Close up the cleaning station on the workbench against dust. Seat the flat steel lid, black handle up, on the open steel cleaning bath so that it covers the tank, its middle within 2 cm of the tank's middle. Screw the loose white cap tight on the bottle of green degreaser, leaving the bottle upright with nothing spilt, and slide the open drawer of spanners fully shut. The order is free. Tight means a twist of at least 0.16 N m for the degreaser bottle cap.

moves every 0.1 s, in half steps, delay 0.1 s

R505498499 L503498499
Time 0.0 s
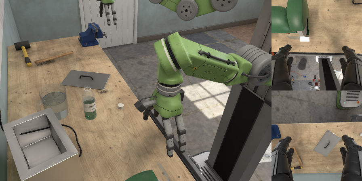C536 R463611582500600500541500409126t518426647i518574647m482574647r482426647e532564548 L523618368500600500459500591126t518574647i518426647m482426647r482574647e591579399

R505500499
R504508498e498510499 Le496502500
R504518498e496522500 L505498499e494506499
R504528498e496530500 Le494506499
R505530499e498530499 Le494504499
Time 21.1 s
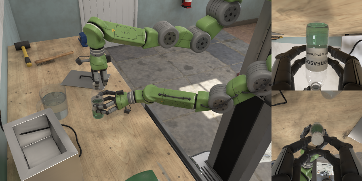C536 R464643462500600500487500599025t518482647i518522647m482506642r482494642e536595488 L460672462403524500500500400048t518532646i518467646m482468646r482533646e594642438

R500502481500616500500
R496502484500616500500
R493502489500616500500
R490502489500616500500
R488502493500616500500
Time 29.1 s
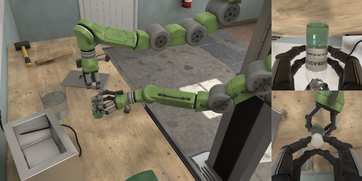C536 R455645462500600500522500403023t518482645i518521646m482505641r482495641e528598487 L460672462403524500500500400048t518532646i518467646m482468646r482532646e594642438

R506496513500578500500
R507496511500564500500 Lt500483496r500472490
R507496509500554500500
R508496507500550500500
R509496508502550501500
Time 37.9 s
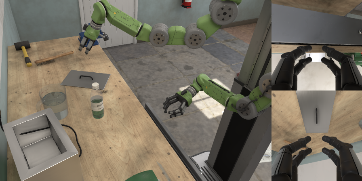C536 R435640540455589507484500401027t518478646i518522646m482522647r482478646e535610524 L548694474425537446558500419025t518521647i518479646m482479647r482521647e632655442

hold
hold
hold
hold
R504504500e500504500 L503506499e498506503
R503518499e500518500 L503520499e498520503
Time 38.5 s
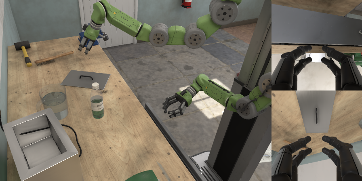C536 R434640540455589507484500401027t518478646i518522646m482522647r482478646e534610524 L548694474425537446558500419025t518521647i518479646m482479647r482521647e631656442

R503536499e500534500 L503536499e498534503
R503548499e500544500 L502548501e498542503
R503552499e500548500 L502552501e498544503
R503548499e500548500 L503550499e498544503
R504540498e500544500 L503544499e499542502
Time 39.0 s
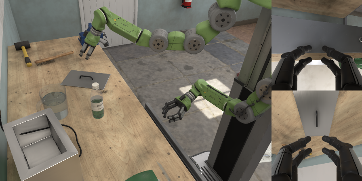C536 R434651540455589507484500401027t518478646i518522646m482522647r482478646e535621524 L548705474425537446558500419025t518521647i518479646m482479647r482521647e631666442

R504538498e500542500 L503540499e499542502
R504538498e498540499 L503538499e499542502
R503538499e497540501 L503540499e499542502
R503538499e499540502 L501540498e499542502
R503538499e499540502 L501540498e499542502
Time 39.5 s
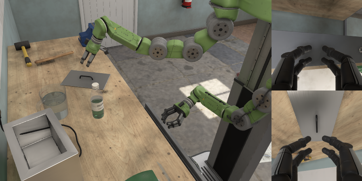C536 R434662540455589507484500401027t518478646i518522646m482522647r482478646e535632524 L548716474425537446558500419025t518521647i518479646m482479647r482521647e631677442

R503534499e497540501 L503536499e500542500
R503524499e497534501 L503526499e501540498
R503510499 Le500524500
hold
hold
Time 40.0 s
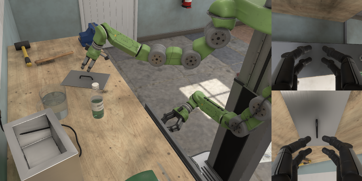C536 R434668540455589507484500401027t518478646i518522646m482522647r482478646e534638524 L548722474425537446558500419025t518521647i518479646m482479647r482521647e631684442

hold
hold
L499500497
L496500495
L490500494
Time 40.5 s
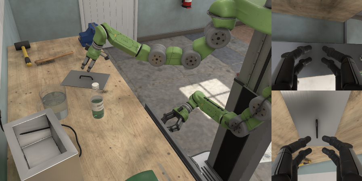C536 R434668540455589507484500401027t518478646i518522646m482522647r482478646e534638524 L547723474425537446558500419025t518521647i518479646m482479647r482521647e631684442

L484498491
L477498489
L471498485
L465500481
L459500478
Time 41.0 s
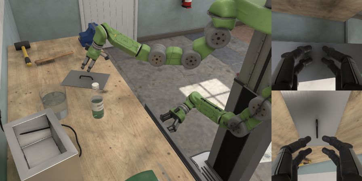C536 R435668541455589507484500401027t518478646i518522646m482522647r482478646e534638524 L541723472425537446558499419025t518521647i518479646m482481646r482521647e629684442

L452500474m500497501
L452500474
L451498473m500496502
L454498475m500496502
L458498477
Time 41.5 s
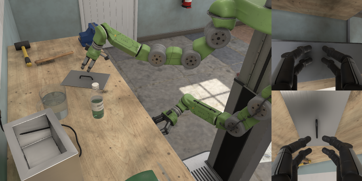C536 R434668540455589507484500401027t518478646i518522646m482522647r482478646e534638524 L529723466425537445559499419025t518521647i518479646m482481646r482521647e625683442

L463500480m500495502
L474500485
L484500491
L494500494
Lm500496501
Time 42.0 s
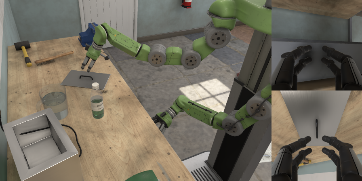C536 R434668540455589507484500401027t518478646i518522646m482522647r482478646e534638524 L523723463425537446558500419025t518521647i518479646m482479647r482521647e622682443

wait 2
L499498497
L495498497
L491498495
L488498493m500495502
L488498493
